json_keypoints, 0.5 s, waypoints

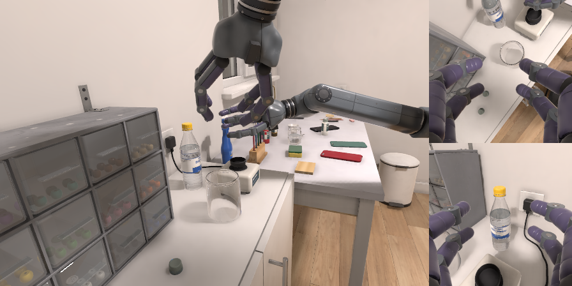R 712 -132 204, 83 54 -14, 54 -84 0, 88, tips 22 -53 176, 22 53 176, -22 54 176, -22 -54 176. L 607 105 298, 43 -26 -86, -80 -55 -24, 53, tips 22 36 176, 22 -36 176, -22 -35 176, -22 35 176. Camera 408 547 390, 44 -84 -32, -89 -44 -7
{"right": {"points": [612.2, -197.0, 220.7, 682.5, -87.2, 203.9, 741.1, -177.3, 203.8], "thumb": [22.3, -53.4, 176.1], "index": [22.1, 53.3, 175.7], "middle": [-22.1, 53.7, 176.1], "ring": [-22.1, -53.8, 175.9]}, "left": {"points": [555.3, 136.0, 401.4, 578.1, 85.3, 289.1, 636.4, 125.2, 306.4], "thumb": [22.0, 35.9, 176.0], "index": [22.1, -36.0, 176.3], "middle": [-22.1, -35.4, 176.0], "ring": [-22.1, 35.4, 176.3]}}

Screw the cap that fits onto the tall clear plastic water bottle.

{"done": true}
